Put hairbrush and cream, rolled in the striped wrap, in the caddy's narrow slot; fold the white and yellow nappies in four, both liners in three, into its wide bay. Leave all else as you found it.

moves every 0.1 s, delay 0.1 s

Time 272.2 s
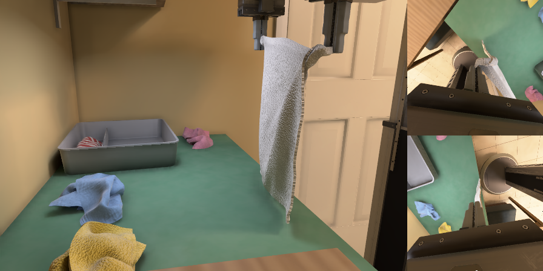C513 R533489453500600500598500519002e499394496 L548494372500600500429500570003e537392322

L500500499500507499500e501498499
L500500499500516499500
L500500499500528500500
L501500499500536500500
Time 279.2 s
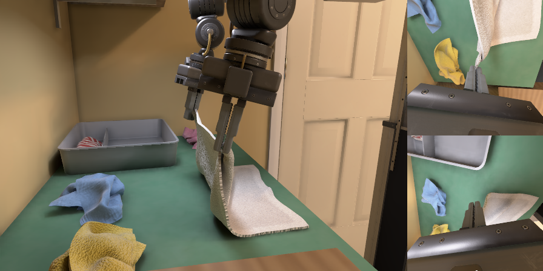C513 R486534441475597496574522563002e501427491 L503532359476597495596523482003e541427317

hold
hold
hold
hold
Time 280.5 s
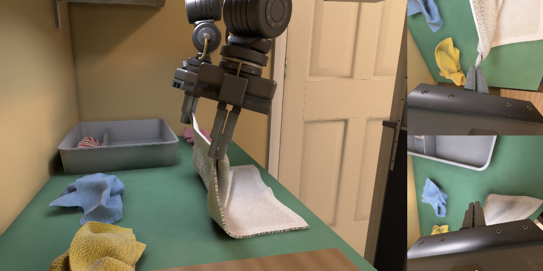C513 R484536441474596495573523564002e501428491 L501533358474597495595524483003e541428318

R510498507499503499500 L509499504501499500500
R517497511499506498500 L515499507
R522497514499508497500 L519499509
R525499515499509497500 L521501510e499500501
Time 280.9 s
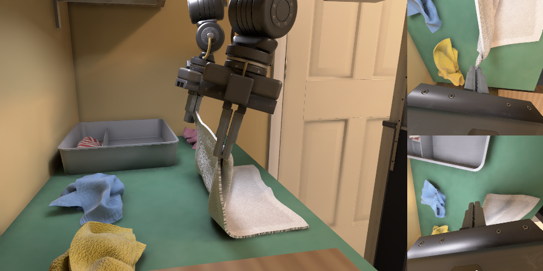C513 R487536443475597495576523561002e501428493 L504533360475597496596524484003e541428317

R526502516498510496500 L522503509e500503501
R526505514498510496500 L521506509500499500500e500506502
R526508513498510497500 L522509509500498500500
R526510511499510497500 L522510509501498500500
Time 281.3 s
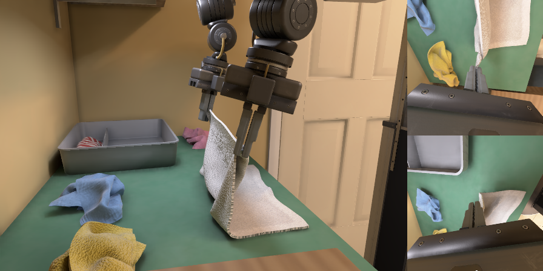C513 R498536449480598496585520549002e501431500 L513535364475597495596524484003e541430318

R526512512499510497500e503512507 L523511508501498500500
R525512511499511497500e503512506 L522511507
R525514511499511497500e504514506 L522513508500498500500
R523516509499511496500e505517506 L521516508500498500500
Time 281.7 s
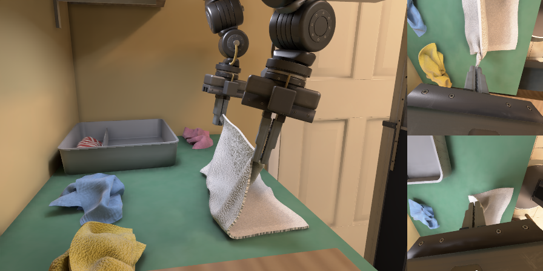C513 R507540453482598497591518538002e502435502 L521538367475597496596524487003e542434318

R522518509499510496500e506518506 L520518507501498500500
R522519508499510496500e507519506 L520519507501498500500
R522519508499511496500e507519506 L520519506501498500500
R522520508499511496500 L520519506500498501500
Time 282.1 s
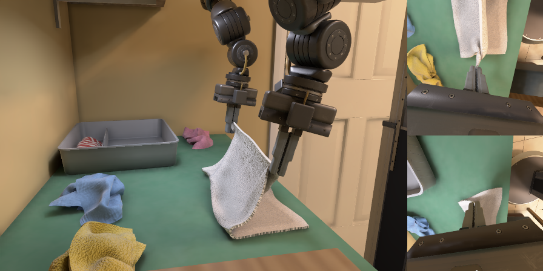C513 R516547457487599498596513524002e504442504 L528545369475597496596524489003e544441319

R521519508499511496500 L519519506500498501500
R520520507500510497500 L517519506500498500500
R517520506500510497500 L515520505
R516520505500510497500 L514520504e512520501
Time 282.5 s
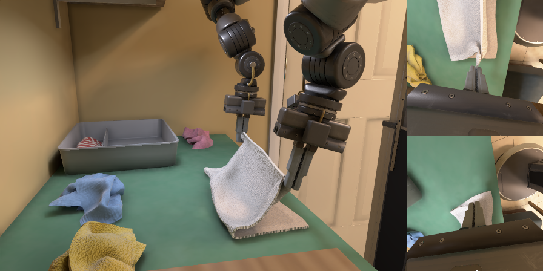C513 R524555459492600499599509510002e507449506 L536552372475597495597525492003e546448321

R514519504500510497500 L513521504e516522498
R514519503500509497500 L512520503e516520498
R512519503500509497500 L511519503
R511517503500507497500 L509518503
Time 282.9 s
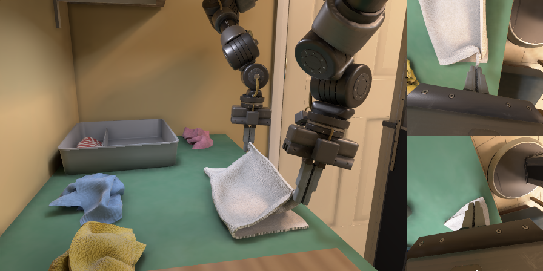C513 R530562461495600500600505497002e511456507 L541560374475597495597524492003e551456322

R508515503500506497500 L507517503
R505512502500504498500 L505513502
R504509502500503498500 L504509501
R502505501 L502505500
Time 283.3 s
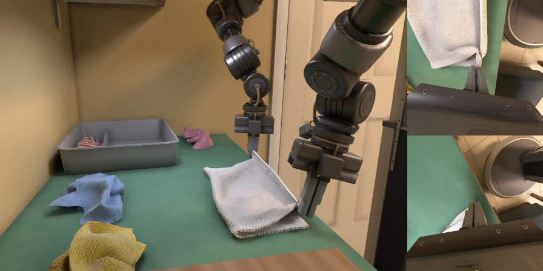C513 R533569462499600500599501488002e514461508 L544567375475597495597525492003e554461324

hold
hold
L500500500
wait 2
R500500500500500500510 L501500500500500500510
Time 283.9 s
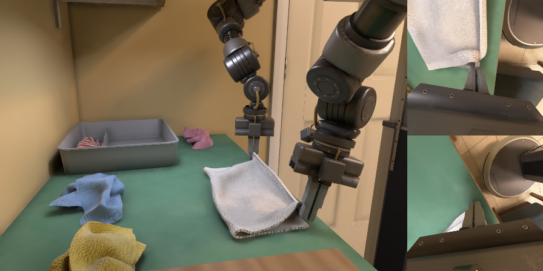C513 R533570462500600500599500488002e514462508 L544568375475597495597525492003e554461324

R500500500500500500508 L502500500500500500507
R500501501 L503501500
R500501501500500500503 L504501499500500500506
R500500503 L504501498
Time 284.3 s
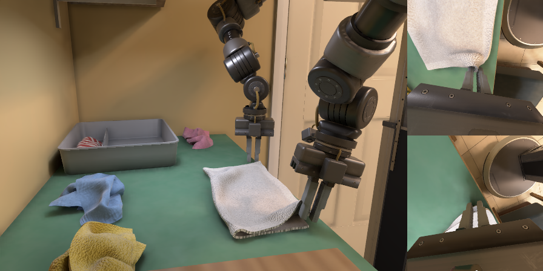C513 R533570462500600500599500488009e515462508 L545568375475597495597525492009e554462324

R500499504500500500511 L505499498500500500510
R500498505 L505498497
R501497506500500500517 L505497496500499500504
R500492507500497500500e495491505 L504492495501496499500
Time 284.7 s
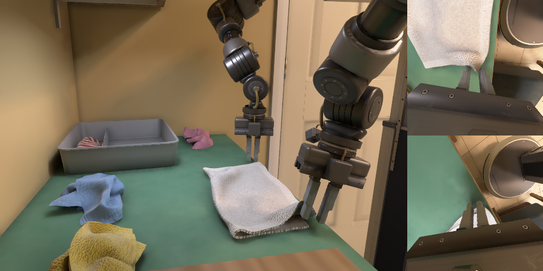C513 R533570464500600500599500488009e514462509 L547568373475597495597524492024e555462323

R498485507500492500524 L503486495502492498500
R496478506500488500500 L501480495503488497500
R497475506500485500510 L501477495504486496505
R496472506500484500500 L500475495504484495500
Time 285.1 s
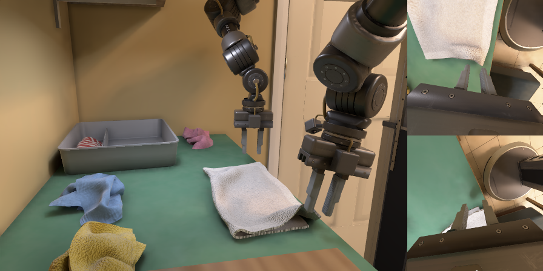C513 R532562467500600500600500501040e511455512 L548561371479598496598521507029e556458318

R496473506500484500504 L501475495504484495500
R497477505500487500500 L500479496503487496500
R498484504500490500500e492484502 L501485497502491497500
R499491502 L501492499501495498500
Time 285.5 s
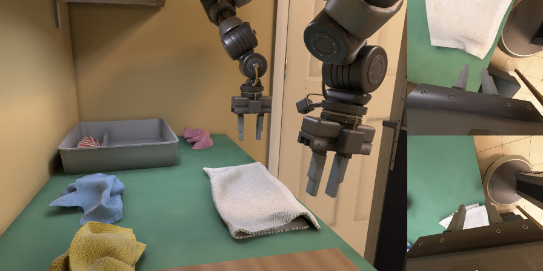C513 R531554469500600500598500518044e508449514 L548553370485599497596516524029e556454315

hold
hold
R500500500
hold
R500500499500501500500 L498500503500498499503
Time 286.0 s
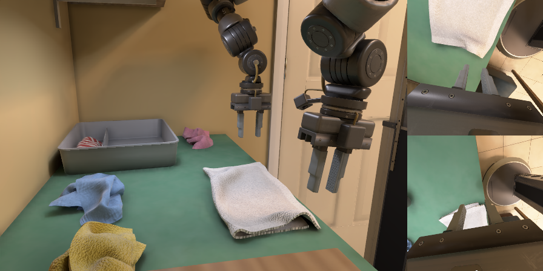C513 R531552469500600500598500521044e507447514 L548552370486599497595514527029e555453315

R500501497499505500500 L494500508501496499500
R501502495499510500504 L488500516501492499508
R501503494498514500500 L483500523501489498500
R502503492498517500507 L479500529501486497504
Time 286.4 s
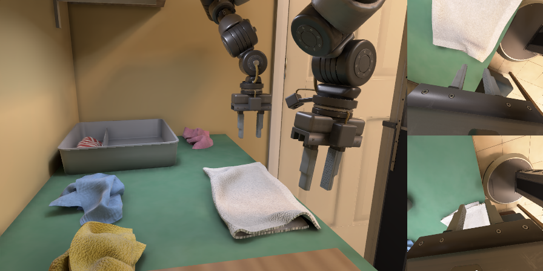C513 R531553468500600499599500513044e507447514 L545552373487599497593513534037e553454318

R502503492498518500500 L478500530502485497500
R502503492498518501503 L478500530502485497504
R502503491498518501500 L479499530501485498500
R502504491498518501503 L479499530501485498505
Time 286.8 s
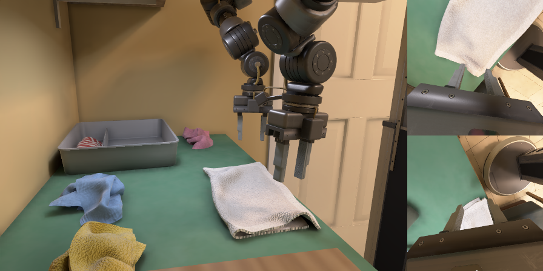C513 R532554465498600496599501489054e509451514 L536552385492600498585508552045e545456329

R502504491497519500500e504507500 L479499530501485497500
R501503492497519500503 L478500529502486497504
R502503492497518501500 L478500530502486498500
R502503492498518501500 L479500530501486498504
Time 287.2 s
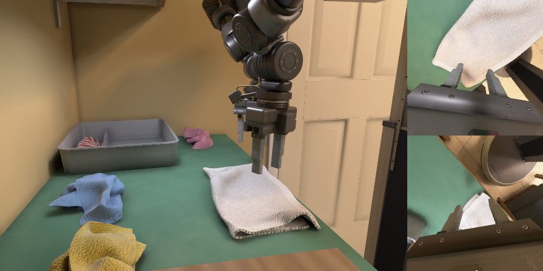C513 R532555461497600494593501464060e510454514 L528552396496600498574504568054e540457341

R502503491498518501500 L479499530501485498500
R502503492498516500504 L480499527502487498500
R501502494498513500500 L484500521501489498500
R500501497499509500500 L490500514501493499500
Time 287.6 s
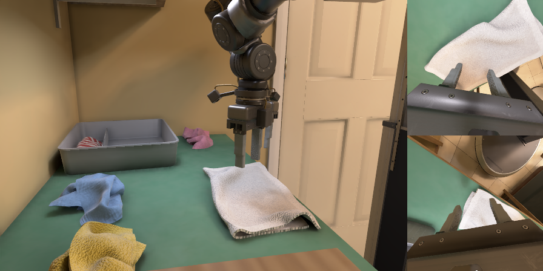C513 R533557458494600492583500444064e512458514 L520552407500600500560500580058e536458353

hold
R501500499 L499500501500500500503
L500500500500500500500
hold
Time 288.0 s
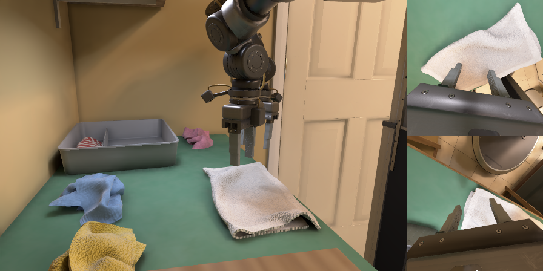C513 R533557457494599492579500439064e513459514 L518552410500600500556500583061e535458357

L500500500
hold
hold
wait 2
Re496500499 L500499500e497501499
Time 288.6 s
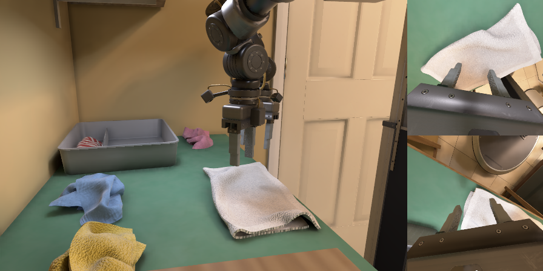C513 R533557457494599492580500440064e513459514 L518552410500600500556500583061e535458357

R500499500e495502498 Le496502498
Re494504499 Le496505497
Re495505499 Le496506497
Re494506499 Le496507497
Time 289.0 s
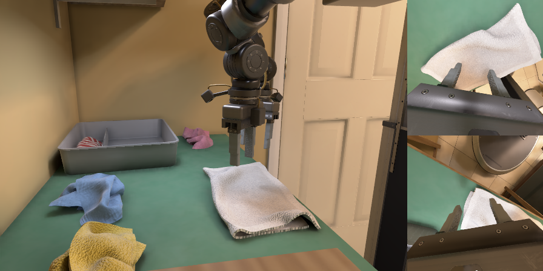C513 R533557457494599492580500440064e512460513 L518552410500600500556500583061e534459356

Re493507499 L500499500e495508496
Re493508498 Le495510496
Re492508497 Le495510496
Re492508497 Le494510497
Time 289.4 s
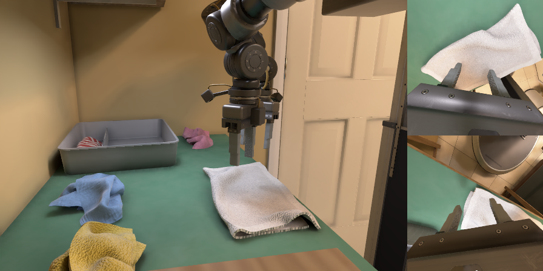C513 R533557457494599492580500439064e509462513 L518552410500600500556500583061e532462355

Re492508496 Le494510497
Re492507496 Le494510497
Re492506495 Le495510498
Re493506495 Le495510498
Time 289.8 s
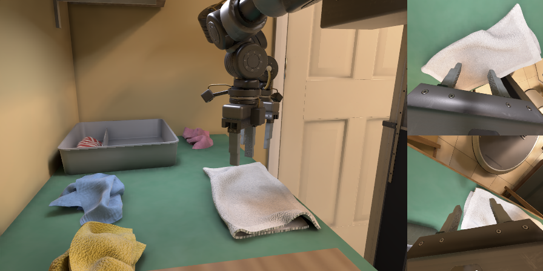C513 R533557457494599492580500440064e506466511 L518552410500600500556500583061e530467354

Re493506495 Le495509498
Re493505495 Le493506499
R500500500e493505495 Le492502499
Re493504495 Le492501499
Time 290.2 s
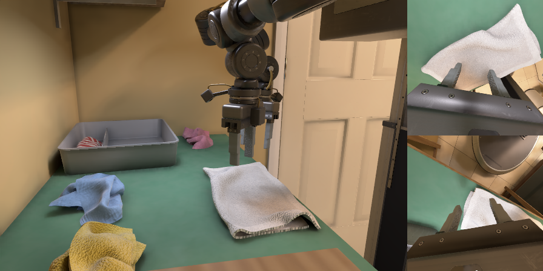C513 R533557457494599491580500440064e503468509 L518552410500600500556500583061e528470353

Re494504495 Le493501499
R500500500e495503495 L500500500e495501499
Re496502496 Le496501500
R500501500e497502497 Le497501500
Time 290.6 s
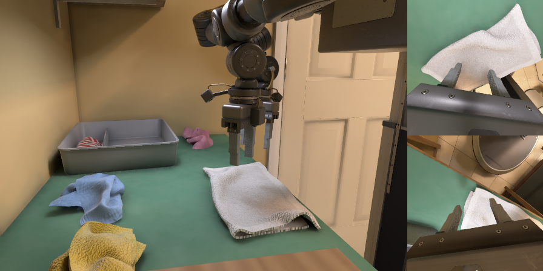C513 R533557457494599492580500440064e501469508 L518552410500600500556500583061e526470353

Re498502498 L500501500
hold
hold
hold
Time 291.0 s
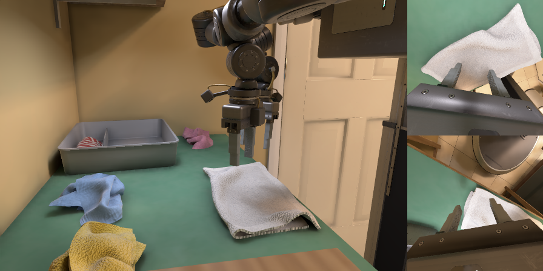C513 R533557457494599492580500439064e501470507 L518552410500600500556500583061e525471352

hold
R501502500e499498498 L497502507500499500500e496494508
R500503500e499496497 L493504514500497500500e493488517
R500504500500501500500e498495496 L487507524500494500500e491484529
R500504500e499496497 L483509531500493500500e491483538
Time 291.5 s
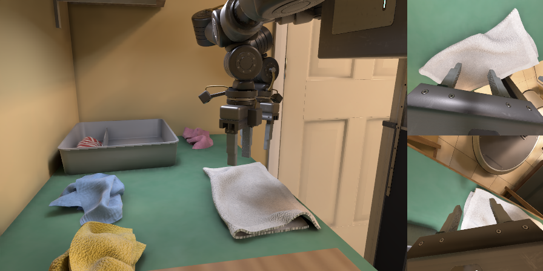C513 R533557457494599492580500439064e500469507 L516553413500600500554500584061e524468355

R500505500500501500500e500500498 L481510535500492500500e492484543
R499505500500501500500e500502500 L480509536500492501503e496490543
R500506500500502500500 L480509536500492501500
R500506500 L480509536500492501500
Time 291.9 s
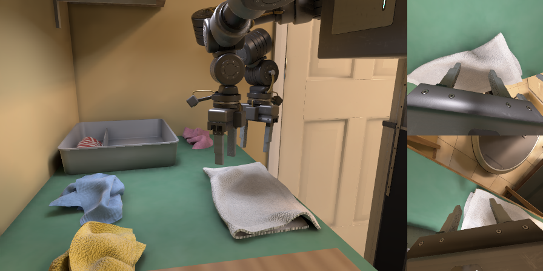C513 R533559457494599492579500438064e500469506 L509557427500600500545500589064e521463371

R500506500 L481510533500492500500
R500507500500501500500 L483511530500493500500
R500509500 L489513521
R499512499 L494515512500498501500
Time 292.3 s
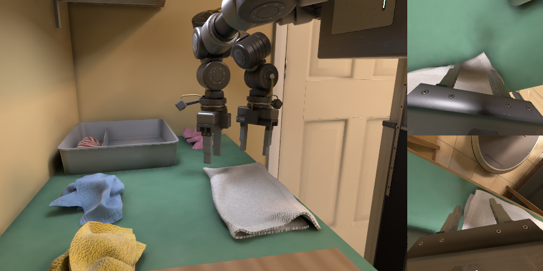C513 R533562457494599492578500437064e501471506 L502561439501600500536500593064e522466387

R499514499 L497516505
R500515499 L498517502
R500515499 L498517501
R500515499 L499516502
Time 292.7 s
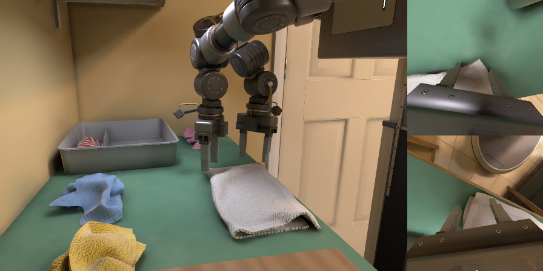C513 R533568457494599492577500437064e502476507 L500568441500600500535500594064e524471393

R499512499 L500513503
R500509499 L499510501
hold
hold
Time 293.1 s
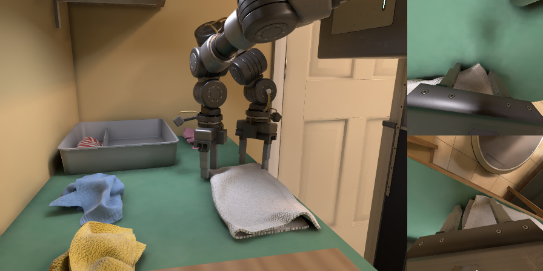C513 R533572457494599492577500437064e503479508 L500572442500600500535500594064e525474395

L500501500
hold
hold
R500501500498500499500
R500502499497500498500
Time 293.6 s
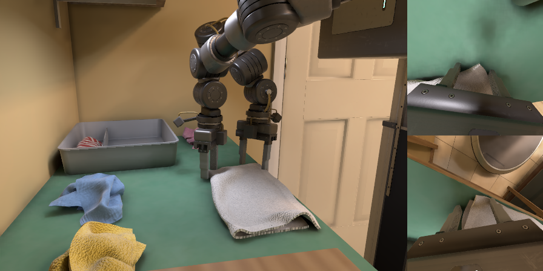C513 R533572457494599492577500437064e503479508 L500572442500600500535500594064e525474395

R500502500498500498500 L500502500
hold
hold
hold
